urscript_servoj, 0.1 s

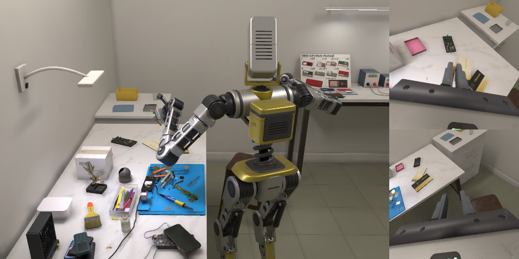R joints 29 64 -19 118 -99 57 -8, 490 -230 297, 61 55 -57, 67 -74 0, 30. L joints 2 44 4 132 15 -84 -138, 455 383 241, 76 31 -58, 37 -93 -1, 8. Torso joints 434. Base. Camera -1365 830 991, 86 -31 -40, -34 -94 0
servoj([0.5061, 1.1162, -0.3250, 2.0546, -1.7203, 0.9864, -0.1330]) # right
rq_move(185) # right
servoj([0.0267, 0.7704, 0.0762, 2.3102, 0.2536, -1.4700, -2.4100]) # left
rq_move(237) # left
set_torso([0.434])
set_base([0.000, 0.000, 0.0000])

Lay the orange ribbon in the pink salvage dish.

servoj([0.4991, 1.1237, -0.3187, 2.0611, -1.7160, 0.9828, -0.1319]) # right
servoj([0.0213, 0.7710, 0.0819, 2.3176, 0.2544, -1.4716, -2.4091]) # left
rq_move(239) # left
set_base([0.045, -0.002, -0.0839])
